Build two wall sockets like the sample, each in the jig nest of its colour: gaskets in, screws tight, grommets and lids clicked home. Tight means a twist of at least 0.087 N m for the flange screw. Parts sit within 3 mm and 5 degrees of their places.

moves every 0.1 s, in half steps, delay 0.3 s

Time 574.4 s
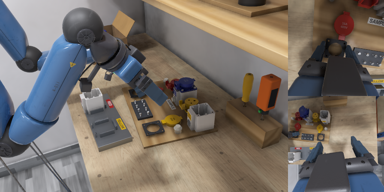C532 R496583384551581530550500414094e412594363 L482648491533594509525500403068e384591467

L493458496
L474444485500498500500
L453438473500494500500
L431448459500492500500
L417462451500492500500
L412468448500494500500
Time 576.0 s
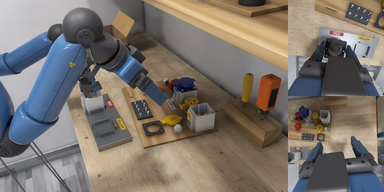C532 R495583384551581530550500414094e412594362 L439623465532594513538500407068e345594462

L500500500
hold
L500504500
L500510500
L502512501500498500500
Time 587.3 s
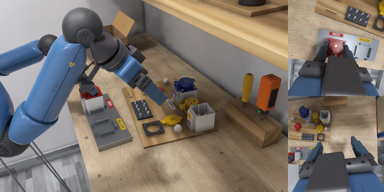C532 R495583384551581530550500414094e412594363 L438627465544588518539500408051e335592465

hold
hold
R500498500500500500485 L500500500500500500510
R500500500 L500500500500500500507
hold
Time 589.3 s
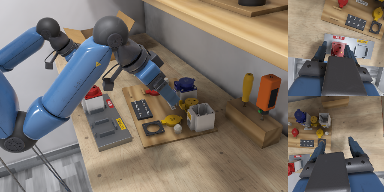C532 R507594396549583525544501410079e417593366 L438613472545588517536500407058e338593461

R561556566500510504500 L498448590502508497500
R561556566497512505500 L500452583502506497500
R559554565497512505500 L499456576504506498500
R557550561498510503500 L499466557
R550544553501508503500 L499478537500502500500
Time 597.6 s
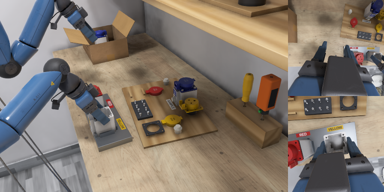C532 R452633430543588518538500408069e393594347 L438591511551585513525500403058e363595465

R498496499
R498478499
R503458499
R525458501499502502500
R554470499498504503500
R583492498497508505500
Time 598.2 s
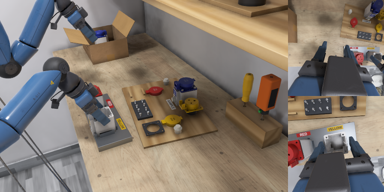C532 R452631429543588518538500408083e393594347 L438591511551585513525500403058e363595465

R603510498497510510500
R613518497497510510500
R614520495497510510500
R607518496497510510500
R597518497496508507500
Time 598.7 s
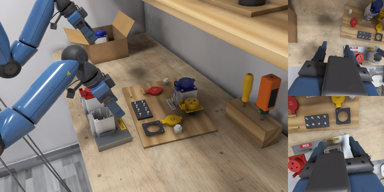C532 R468626429540591515534500406083e399595360 L438591511551585513525500403058e363595465

R568524498497506505500
R535530500
R512520500500502500500
hold
hold
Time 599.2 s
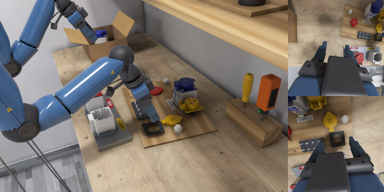C532 R495632429533594509526500403083e415593374 L438591511551585513525500403058e363595465

hold
R499518502
R499534502
R498542499
R498542499
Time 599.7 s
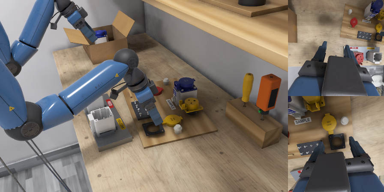C532 R497635428533594509525500403083e416593374 L438591511551585513525500403058e363595465

R500538500
R500530500
R500518500
hold
hold
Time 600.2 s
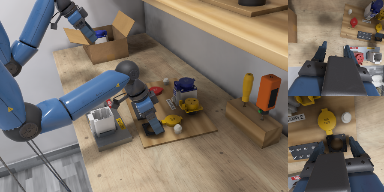C532 R497645429533594508525500403083e415593374 L438591511551585513525500403058e363595465

hold
hold
R500498500501500498483
hold
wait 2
R498496499
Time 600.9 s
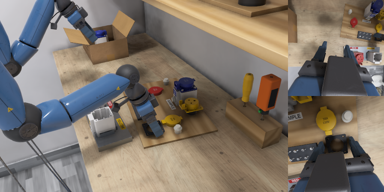C532 R497648429533594509525500403083e415593374 L438591511551585513525500403058e363595465

R497480501
R493460500
R469450501500498500500
R441448502499494502500
R419450503499492502500
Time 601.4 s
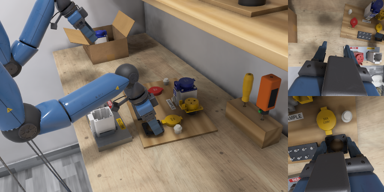C532 R497646429534594509525500403068e415593373 L438591511551585513525500403058e363595465

R408450502500492500500
R406450502500492500500
R405450504500492500500
R407454503500492500500
R412460504499492502500
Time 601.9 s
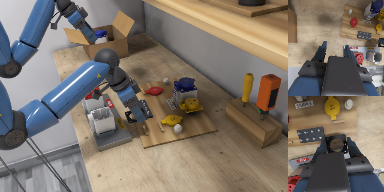C532 R480632429533594510530500405068e406595368 L438591511551585513525500403058e363595465

R429482502499494502500
R450508503499496502500
R473526503
R490530501502498501500
R498522499
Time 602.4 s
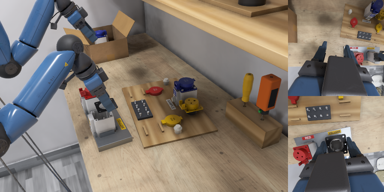C532 R457621430533594512537500407068e399595359 L438591511551585513525500403058e363595465

hold
hold
hold
R500500500
R500506500501500498500
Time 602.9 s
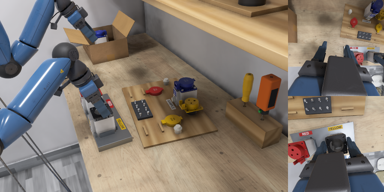C532 R453627430532594513538500408068e397595356 L438591511551585513525500403058e363595465

R500510500500500496500
R500510500
R500510500
R500510500
R498506499
R500500500
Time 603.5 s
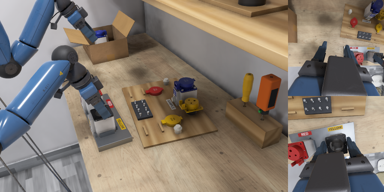C532 R453629430533593513538500408068e396595355 L438591511551585513525500403058e363595465

hold
hold
hold
hold
hold
R498500499500500500508
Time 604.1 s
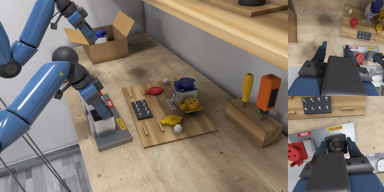C532 R453629430534593513538499408068e396595355 L438591511551585513525500403058e363595465

hold
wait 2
R502492501
R504474500
R516464505
R547472514501502498500
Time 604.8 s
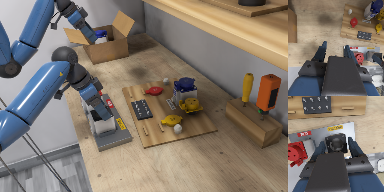C532 R453629430534593513538499408076e396595355 L438591511551585513525500403058e363595465

R578484521502504497500
R595494524502506497500
R600498527500506496500
R605498527501504494500
R603498526501504494500
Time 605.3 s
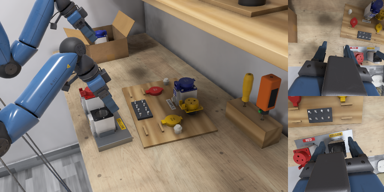C532 R463623433535593514537500407076e400595362 L438591511551585513525500403058e363595465

R601498525501506494500
R603498526503506495500
R605498527502504497500
R604498529500504496500
R602498528501504494500
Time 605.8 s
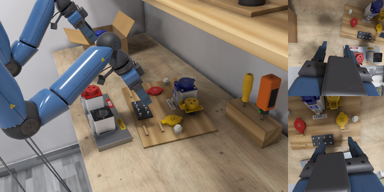C532 R491623440539591513532499405076e415592377 L438591511551585513525500403058e363595465

R600498527503504495500
R594498525503506495500
R582498523
R558498516500502496500
R538498511
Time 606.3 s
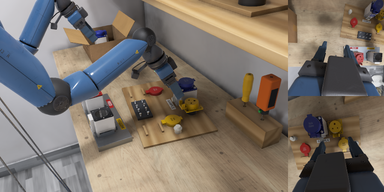C532 R520622447543589512528500404076e434584390 L438591511551585513525500403058e363595465

R516500505501502498500
hold
R497500501
hold
R500500500500500500482
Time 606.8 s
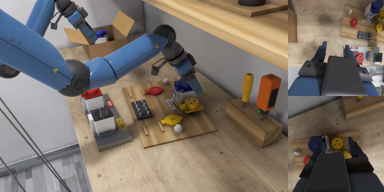C532 R534622451546588512525500403076e444576396 L438591511551585513525500403058e363595465

hold
hold
hold
hold
hold
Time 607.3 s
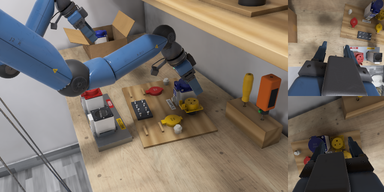C532 R534622451546588512525500403069e444576396 L438591511551585513525500403058e363595465

R500504500
R499520502
R499534502
R499542502500498500500
R502542501
R500542500
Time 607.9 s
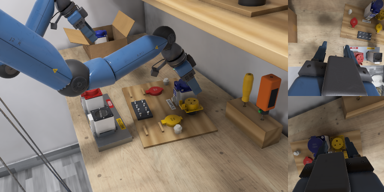C532 R534624451546588512525500403058e444576396 L438591511551585513525500403058e363595465

R500540500
R498536499
R500526500
R500514500
hold
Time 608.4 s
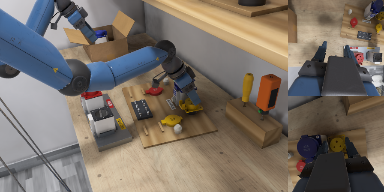C532 R534636452545588512526500403058e444576396 L438591511551585513525500403058e363595465

hold
R498498499500500500489
hold
hold
hold
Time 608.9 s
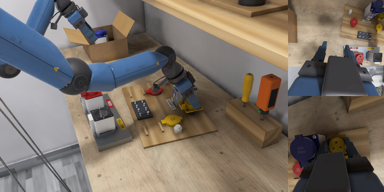C532 R534640452546588512526500403058e445575396 L438591511551585513525500403058e363595465

hold
hold
R500498500502500501494
R498484499
R497462498500500500500
R476446493
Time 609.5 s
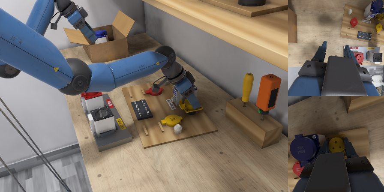C532 R534640452545588512526500403051e445575396 L438591511551585513525500403058e363595465

R447438487500498500500
R421448481500496500500
R403464475500494500500
R395474473
R393476472500496500500
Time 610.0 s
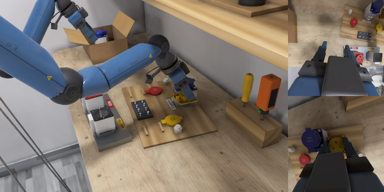C532 R526628449545588513527501404051e439580393 L438591511551585513525500403058e363595465

R395476473498494499500
R395476473497494501500
R395474473499494502500
R395474473
R395476473500496500500
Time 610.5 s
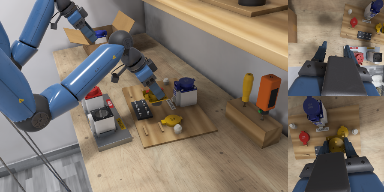C532 R498620442545588515532500405051e419591380 L438591511551585513525500403058e363595465

R395476473500494500500
R395476473500494500500
R401478474499494502500
R419494480
R441516486500498500500
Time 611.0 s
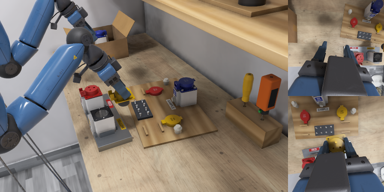C532 R470613434544588517536500407051e403595366 L438591511551585513525500403058e363595465

R466532491500498500500
R488536497
R497526501
hold
hold
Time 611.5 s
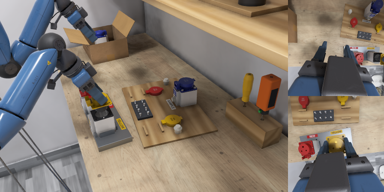C532 R453616430544588518539500408051e396595353 L438591511551585513525500403058e363595465

hold
R498500499
R498504499
R498510499
R500512500
R500510500
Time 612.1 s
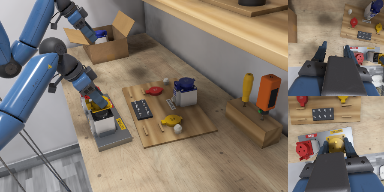C532 R453618430543588518539500408051e395594352 L438591511551585513525500403058e363595465

R500510500
R500510500
R500510500
R498510499
R498510499
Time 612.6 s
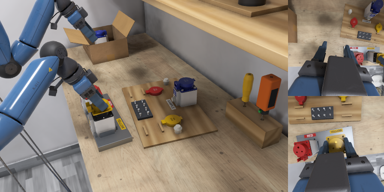C532 R453621430543588518539500408051e395594351 L438591511551585513525500403058e363595465

R500512500
R500512500
R500510500
R500510500
R500510500
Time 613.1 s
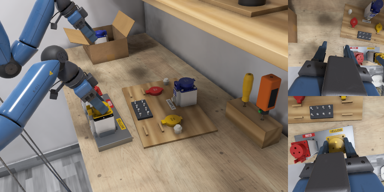C532 R453624430543588518539500408051e394594350 L438591511551585513525500403058e363595465

R498508499
hold
hold
R500500500
hold
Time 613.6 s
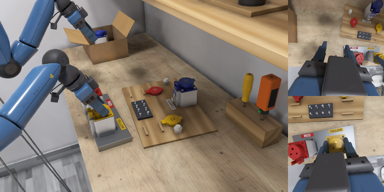C532 R453627430544588518539500408051e394594349 L438591511551585513525500403058e363595465

hold
hold
hold
hold
R498500499499500502510
R498500499499500502507
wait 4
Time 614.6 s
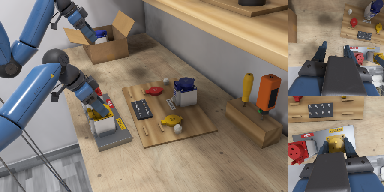C532 R453627430543588518539500408054e394594349 L438591511551585513525500403058e363595465

R500490500
R500468500
R507454504500494500500
R518454508497480501500
R530472516494468503500
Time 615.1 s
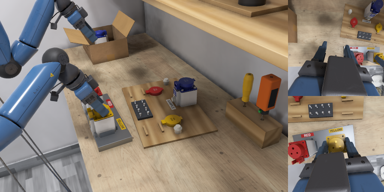C532 R453625430543589518539500408058e394594350 L438591511551585513525500403058e363595465

R537502520492458505500
R542524520492452505500
R542530520492450505500
R542530520491450504500
R542530520491452504500
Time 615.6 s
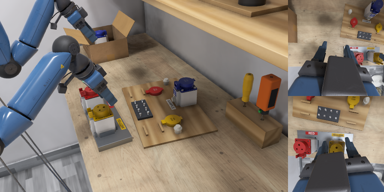C532 R460619434535591525563497422058e397595357 L438591511551585513525500403058e363595465

R540530519490452506500
R540530519490450506500
R540530519492450505500
R541530517492452505500
R539530516492454505500
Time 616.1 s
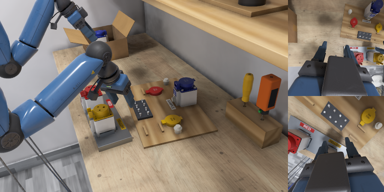C532 R471628439517594529591496459058e405595367 L438591511551585513525500403058e363595465

R538528515492456505500
R531528511494464503500
R517530507497478501500
R506526501498490499500
R501514498
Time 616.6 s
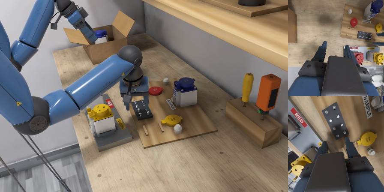C532 R482636444500597526600500502058e420591378 L438591511551585513525500403058e363595465

hold
hold
hold
R500500500500500500460
R500500500500500500460
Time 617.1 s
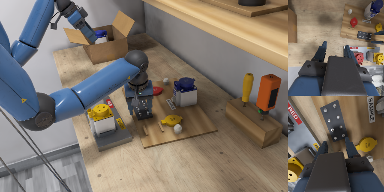C532 R483641444498597524600500510058e423590380 L438591511551585513525500403058e363595465

R498498499500500500460
R498498499500500500467
hold
hold
R501506503
R501518503500502500500
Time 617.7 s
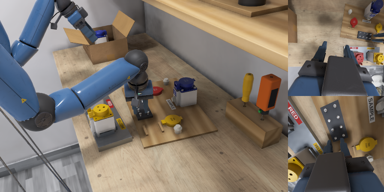C532 R483641444498597524600500510021e423590380 L438591511551585513525500403058e363595465

R499528502
R499528502
R500520500
hold
hold
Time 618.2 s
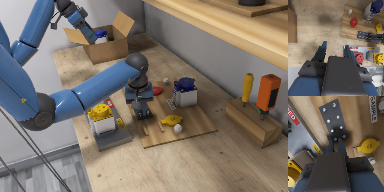C532 R483644445498597524600500509017e423590380 L438591511551585513525500403058e363595465

hold
R498500499500500500490
hold
R500500500
hold
hold
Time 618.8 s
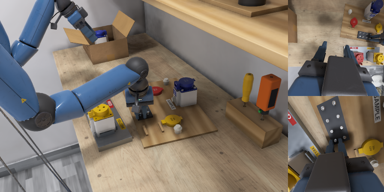C532 R483647445498597524600500509017e423590380 L438591511551585513525500403058e363595465

hold
R500494500500500500497
R500482500
R500468500
R498454499
R490440494
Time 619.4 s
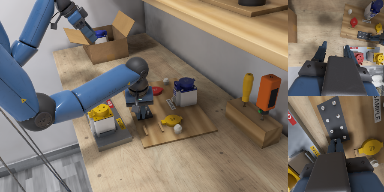C532 R483647445498597524600500509008e423590380 L438591511551585513525500403058e363595465

R472424481
R451422464
R432436450
R418450442
R414456438501498498500
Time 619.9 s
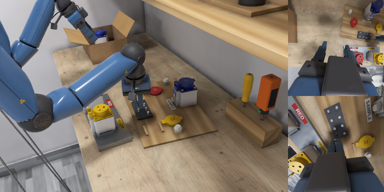C532 R481632443498597524600500509008e421591379 L438591511551585513525500403058e363595465

R415460439504498498500
R418462442506500497500
R429476451505500496500
R447504464500498500500
R467524478497498505500
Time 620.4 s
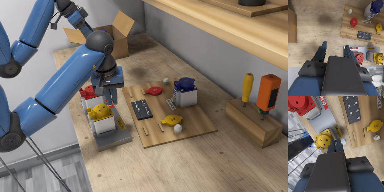C532 R460618427500597526600498509008e405595366 L438591511551585513525500403058e363595465

R486532489494500506500
R496526495494500506500
R500514500
hold
hold
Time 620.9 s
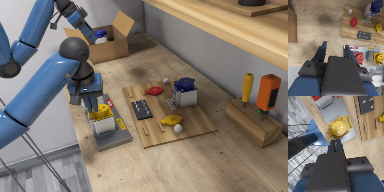C532 R447619419499597526600498509008e393595355 L438591511551585513525500403058e363595465

R498498499
hold
hold
R500504500
R501508498
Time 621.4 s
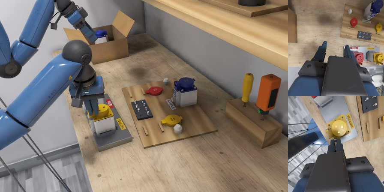C532 R447621419498597525600500510008e393595356 L438591511551585513525500403058e363595465

R500510496
R498510496
R498510496
R499512497
R501510498
